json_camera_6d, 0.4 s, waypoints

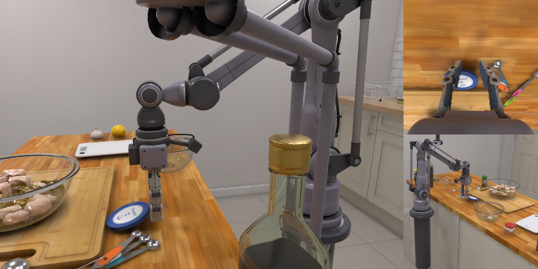R -97 152 643, 1 97 24, 21 24 -95, 40. Camera 352, 0 -97 -25
{"arm": {"position": [-0.097, 0.152, 0.643], "rotation": [0.978, -0.058, 0.198, 0.206, 0.237, -0.949], "gripper": 0.040}}

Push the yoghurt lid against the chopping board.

{"arm": {"position": [-0.117, 0.117, 0.630], "rotation": [0.978, -0.051, 0.203, 0.209, 0.236, -0.949], "gripper": 0.040}}
